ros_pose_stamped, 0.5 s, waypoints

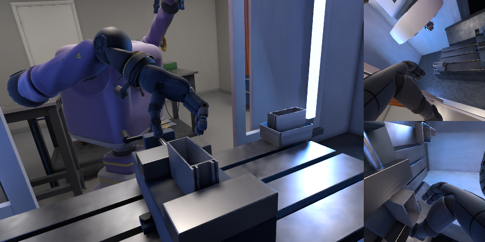R 628 -573 197, 39 -60 -70, 77 63 -11, 61, tips 17 2 106, 26 79 107, 7 79 107. L 407 -79 460, 0 0 -100, -100 0 0, 83, tips 17 11 104, 26 -92 107, 7 -92 107. Camera 786 -907 336, -39 86 -33, 92 38 -11
right_pose: {position: {x: 0.6281, y: -0.5727, z: 0.1969}, orientation: {x: 0.373, y: 0.843, z: -0.210, w: 0.327}}
right_gripper: {position: 0.0613}
right_thumb: {thumb_x: 0.0167, thumb_y: 0.0017, thumb_z: 0.1057}
right_index: {index_x: 0.0263, index_y: 0.0786, index_z: 0.1067}
right_middle: {middle_x: 0.0072, middle_y: 0.0786, middle_z: 0.1067}
left_pose: {position: {x: 0.4065, y: -0.0791, z: 0.4597}, orientation: {x: -0.707, y: 0.707, z: 0.001, w: 0.000}}
left_gripper: {position: 0.0826}
left_thumb: {thumb_x: 0.0167, thumb_y: 0.0108, thumb_z: 0.1042}
left_index: {index_x: 0.0263, index_y: -0.0918, index_z: 0.1066}
left_middle: {middle_x: 0.0072, middle_y: -0.0918, middle_z: 0.1066}

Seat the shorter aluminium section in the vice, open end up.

right_pose: {position: {x: 0.5457, y: -0.5260, z: 0.2419}, orientation: {x: 0.374, y: 0.843, z: -0.210, w: 0.326}}
right_gripper: {position: 0.0618}
right_thumb: {thumb_x: 0.0167, thumb_y: 0.0013, thumb_z: 0.1057}
right_index: {index_x: 0.0263, index_y: 0.0789, index_z: 0.1067}
right_middle: {middle_x: 0.0072, middle_y: 0.0789, middle_z: 0.1067}
left_pose: {position: {x: 0.4059, y: -0.0793, z: 0.4598}, orientation: {x: -0.707, y: 0.707, z: 0.000, w: 0.000}}
